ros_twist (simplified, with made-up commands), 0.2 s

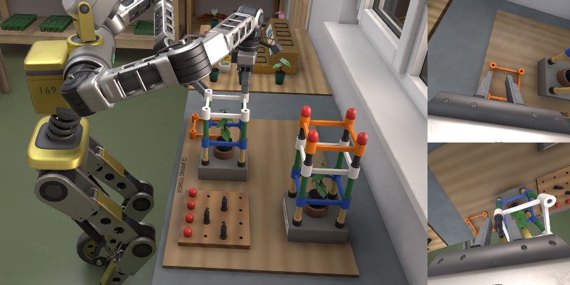R 497 -92 275, 1 1 -100, -31 -95 -1, 30. L 407 128 147, 66 -12 -74, -18 -98 0, 30. Base. Camera 221 -1229 854, 13 82 -56, 99 -14 3

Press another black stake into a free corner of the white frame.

right_twist: {linear: {x: -0.008, y: -0.009, z: 0.097}, angular: {x: 0.00, y: 0.00, z: 0.00}}
right_gripper: {position: 0.030}
left_twist: {linear: {x: 0.000, y: 0.000, z: 0.000}, angular: {x: 0.00, y: 0.00, z: 0.00}}
left_gripper: {position: 0.030}
cmd_vel: {linear: {x: 0.000, y: 0.000}, angular: {z: 0.00}}
